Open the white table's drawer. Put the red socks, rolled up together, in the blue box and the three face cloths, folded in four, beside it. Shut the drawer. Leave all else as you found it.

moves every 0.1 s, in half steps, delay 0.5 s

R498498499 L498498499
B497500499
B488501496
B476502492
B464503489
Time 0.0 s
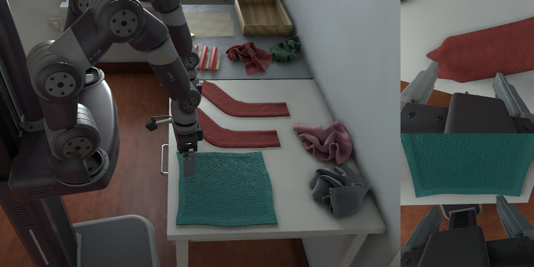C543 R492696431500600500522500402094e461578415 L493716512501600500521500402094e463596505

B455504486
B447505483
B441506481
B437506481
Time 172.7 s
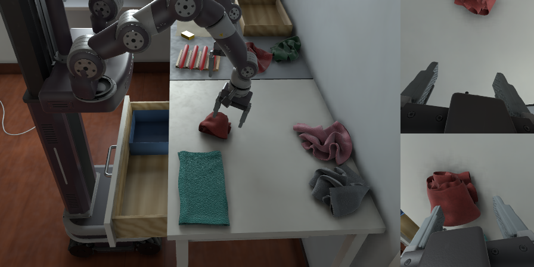C543 R526707492484599505593517468083e490599484 L526696541495594466402503520094e478595567

R482484506496500491500
R487490503498500493500
hold
R496498501
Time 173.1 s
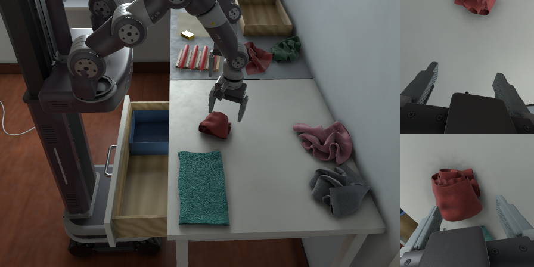C543 R524702493494600502594507467092e484591486 L526696541495594466402503520094e478595567

hold
hold
R496504507
R496510516
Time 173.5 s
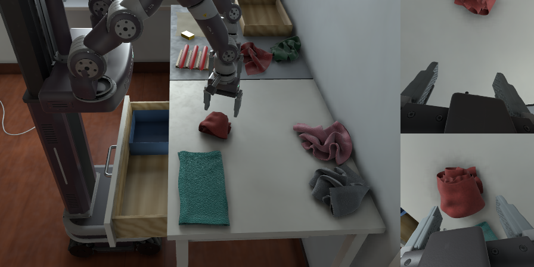C543 R521700494501600499595499467092e480586488 L526696541495594466402503520094e478595567

R495520521
R494528523
R496532517502500500500
R498534508
R498538501
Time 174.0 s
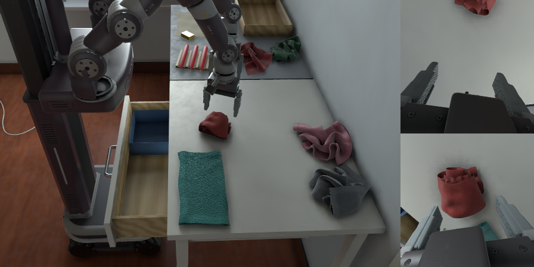C543 R520700495500600499595500467092e480586488 L526696541495594466402503520094e478595567

R498540500
R498540500
R498538500
R500528500
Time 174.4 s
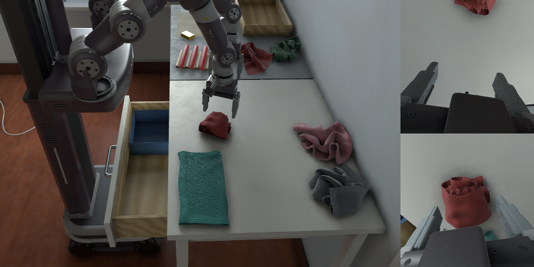C543 R520706499500600500595500468092e482590491 L526696541495594466402503520094e478595567

R498520500
hold
R498502500
hold
